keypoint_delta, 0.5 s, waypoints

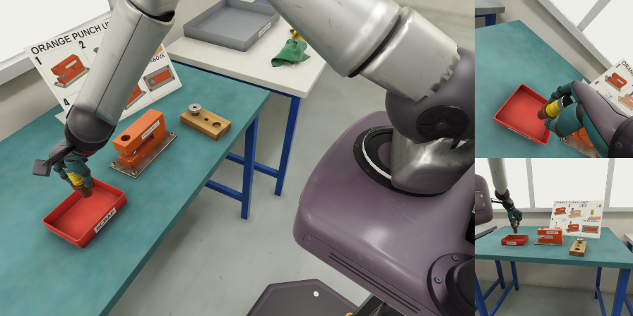R -351 553 451, 1 100 0, -89 0 45, 31, tips 15 24 124, 24 70 126, 6 69 125, -10 43 56, -22 42 51. Camera 683, 2 72 69, 100 -2 0

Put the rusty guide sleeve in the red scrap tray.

R497523489486501506512500493t503531489i498482495m500486495r500500500l500500500
